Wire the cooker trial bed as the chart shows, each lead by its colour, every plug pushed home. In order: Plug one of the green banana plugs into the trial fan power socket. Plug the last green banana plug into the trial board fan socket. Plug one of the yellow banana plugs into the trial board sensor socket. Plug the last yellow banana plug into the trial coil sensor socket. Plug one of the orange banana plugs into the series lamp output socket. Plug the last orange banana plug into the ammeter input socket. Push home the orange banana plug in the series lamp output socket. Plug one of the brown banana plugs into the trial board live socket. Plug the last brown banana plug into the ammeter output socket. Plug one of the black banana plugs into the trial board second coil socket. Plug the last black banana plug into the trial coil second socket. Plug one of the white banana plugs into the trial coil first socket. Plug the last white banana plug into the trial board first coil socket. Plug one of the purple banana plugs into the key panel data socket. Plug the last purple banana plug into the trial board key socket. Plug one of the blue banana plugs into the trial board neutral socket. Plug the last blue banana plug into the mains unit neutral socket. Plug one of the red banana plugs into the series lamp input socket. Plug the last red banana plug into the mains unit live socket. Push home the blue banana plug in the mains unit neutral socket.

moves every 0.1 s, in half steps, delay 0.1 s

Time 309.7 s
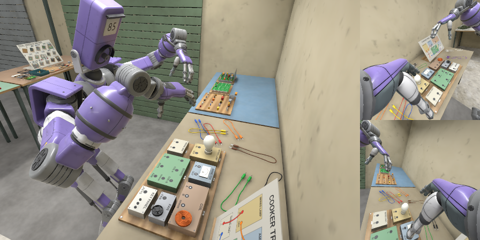C531 R493580407504593537585477547096t515488623i521606624m504606625r487607622e423590347 L498582496472593476436500577096t515512623i521394624m504394625r487393622e459581574

R459510484495498526500e503500501
R464508486496498523500e503498501
R469506486496496519500e500498500
R474504489495498515500e500498500
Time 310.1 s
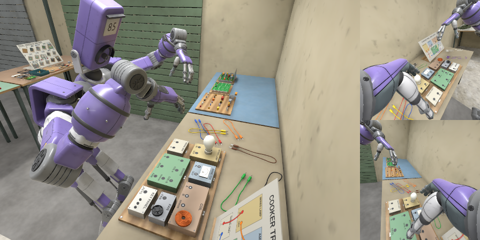C531 R484582404488593535587493548096t515488623i521606624m504606625r487607622e423590347 L498582496472593476436500577096t515512623i521394624m504394625r487393622e459581574

R480504493496498512500e503500501
R487502494498498507500
R494500496500500504500
R497500499
